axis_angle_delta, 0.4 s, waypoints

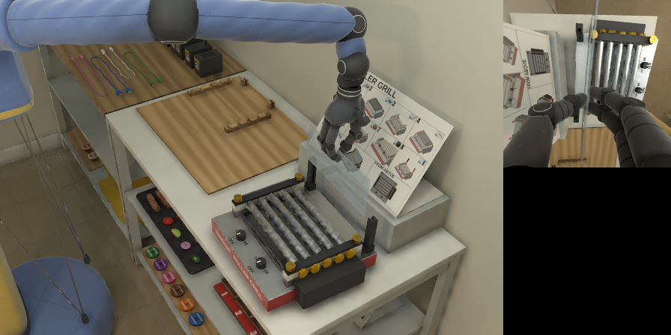R 819 -807 1194, -5 1 -100, -100 4 5, 0, tips 0 -10 176, 15 10 178, -15 9 178. Base. Camera -21 -1772 2160, 39 67 -63, 86 -51 0

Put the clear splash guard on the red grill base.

position: 1.8 -0.1 -0.2; rotation: 0.21 -0.83 0.51 0.6; thumb: 0.0 2.2 -1.1; index: 0.0 -1.6 -0.8; middle: 0.0 -1.9 -0.9
base: 0.0 0.1 0.0
